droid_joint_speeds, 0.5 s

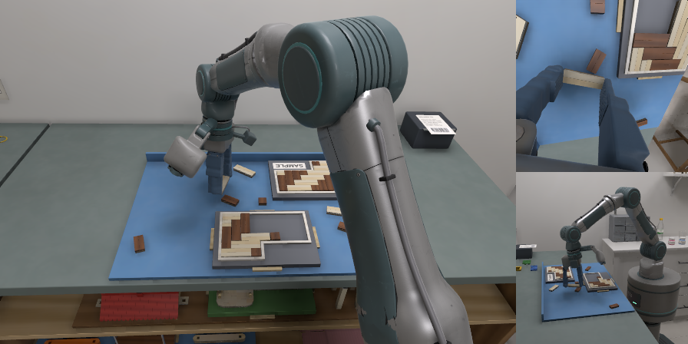R joints -10 33 87 7 68 -51, 586 129 59, -14 9 -99, -84 51 17, 59. Torso joints 29. Base. Camera -37 245 597, 75 -26 -61, -30 -95 4

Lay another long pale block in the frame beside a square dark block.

[0.11, -0.34, 0.57, 0.15, -0.37, 0.96, 0.36, 0.000, 0.000, 0.000, 0.000]
